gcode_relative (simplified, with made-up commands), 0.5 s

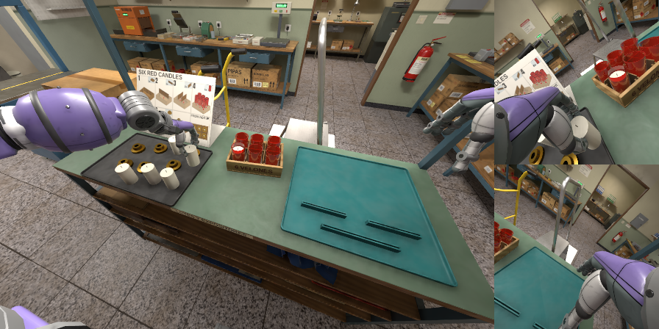R 497 -253 307, 0 0 -100, 100 0 0, 96, tips 15 -12 123, 21 106 124, 4 106 125, -13 107 122. L 504 370 123, 1 0 -100, -100 -1 -1, 38, tips 15 -19 124, 24 -73 125, 6 -72 125, -10 -41 58. Base. Camera 138 27 510, 66 23 -72, 32 -95 0

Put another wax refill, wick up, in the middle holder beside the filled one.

T2 G91 G1 X42.2 Y-94.3 Z55.3 A0.0 B0.0 C-0.4 S23.7
T2 M100 (ring) -1.0 -0.8 -0.5
